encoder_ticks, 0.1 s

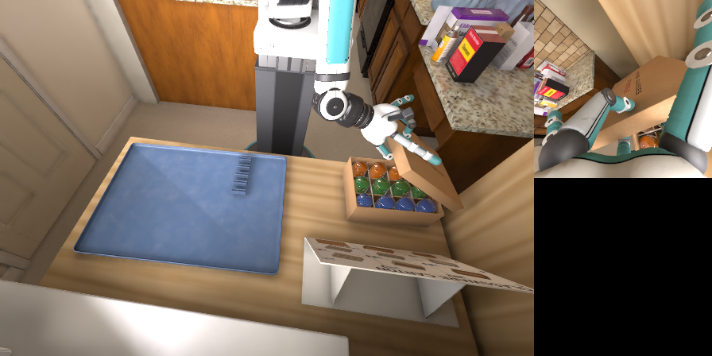R joints -16 38 115 93 66 26, 498 369 1097, -4 94 -34, 5 -34 -94, 50, tips 0 16 129, 111 -36 129, 23 34 147, -22 36 147, -112 -36 129. Torso joints 806. Base. Camera 986 47 1552, -56 -6 -83, -14 99 2
1861,2478,3360,3110,2798,2349,50,0,16,129,111,-36,129,23,34,147,-22,36,147,-112,-36,129,806,0,0,2048

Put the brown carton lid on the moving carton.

1844,2504,3348,3133,2793,2330,35,0,29,114,111,-36,130,21,19,143,-17,22,144,-112,-36,129,806,0,0,2048
